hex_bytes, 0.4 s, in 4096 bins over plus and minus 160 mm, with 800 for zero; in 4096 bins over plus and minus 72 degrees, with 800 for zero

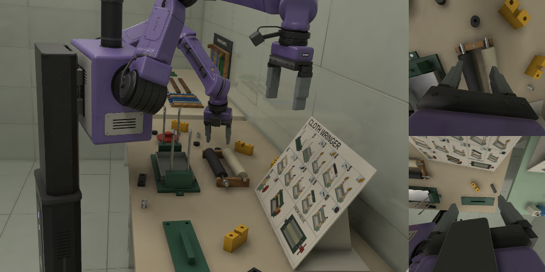R 203 217 954, 0 100 0, 44 0 -90, 94. L 94 509 1484, 11 97 22, 97 -6 -23, 62. Base. Camera 605, 3 32 95, 100 -8 0

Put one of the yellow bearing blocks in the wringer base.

800800800800800800000C0AA089E17938F09B2000800800800
